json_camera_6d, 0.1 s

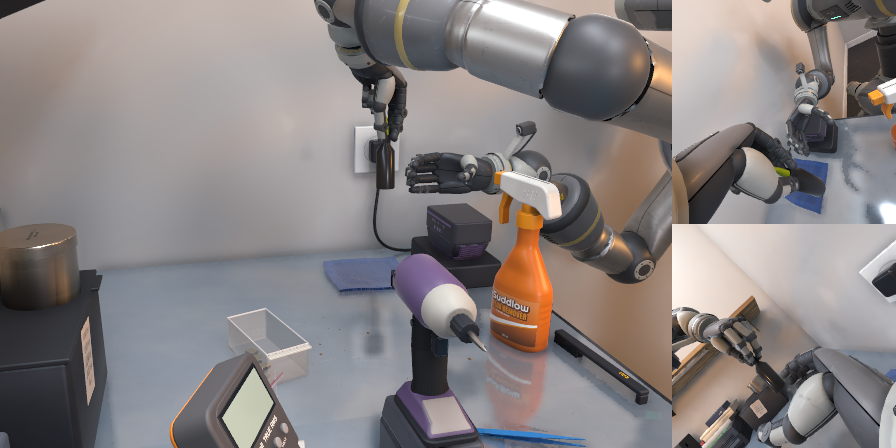R 146 -74 936, -45 23 -86, -89 -22 40, 58, tips 13 4 104, 18 74 105, 3 75 105, -10 76 102, -23 76 91. L 69 -124 891, -1 95 30, -52 25 -82, 7, tips 12 -29 104, 20 -46 105, 5 -50 106, -9 -36 47, -18 -35 43. Camera 413, 0 -95 -30
{"right": {"position": [0.146, -0.074, 0.936], "rotation": [0.094, -0.947, -0.306, -0.890, -0.217, 0.401], "gripper": 0.058, "thumb": [0.013, 0.004, 0.104], "index": [0.018, 0.074, 0.105], "middle": [0.003, 0.075, 0.105], "ring": [-0.010, 0.076, 0.102], "little": [-0.023, 0.076, 0.091]}, "left": {"position": [0.069, -0.124, 0.891], "rotation": [0.855, 0.165, -0.491, -0.518, 0.252, -0.817], "gripper": 0.007, "thumb": [0.012, -0.029, 0.104], "index": [0.020, -0.046, 0.105], "middle": [0.005, -0.050, 0.106], "ring": [-0.009, -0.036, 0.047], "little": [-0.018, -0.035, 0.043]}}

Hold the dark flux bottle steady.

{"right": {"position": [0.146, -0.074, 0.936], "rotation": [0.094, -0.947, -0.306, -0.890, -0.217, 0.401], "gripper": 0.058, "thumb": [0.013, 0.004, 0.104], "index": [0.018, 0.074, 0.105], "middle": [0.003, 0.075, 0.105], "ring": [-0.010, 0.075, 0.102], "little": [-0.023, 0.076, 0.091]}, "left": {"position": [0.103, -0.125, 0.900], "rotation": [0.711, 0.214, -0.670, -0.704, 0.212, -0.678], "gripper": 0.000, "thumb": [0.013, -0.039, 0.101], "index": [0.019, -0.043, 0.104], "middle": [0.004, -0.044, 0.103], "ring": [-0.009, -0.036, 0.047], "little": [-0.018, -0.035, 0.043]}}
